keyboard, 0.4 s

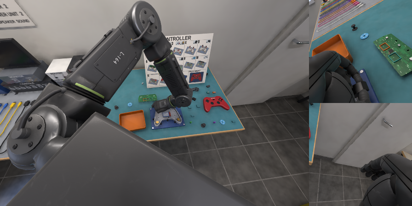R 541 279 -26, 0 100 0, 48 0 88, 81, tips 13 -10 103, 18 89 104, 3 89 105, -11 90 102, -24 88 86. L 25 537 298, -3 97 26, 99 -1 16, 5, tips 15 -26 90, 16 -50 92, 5 -37 56, -9 -35 49, -18 -34 45. Base. Head 29 59. Camera 569, 0 85 52, 100 0 0

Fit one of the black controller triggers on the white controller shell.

L> f4 w1 x5
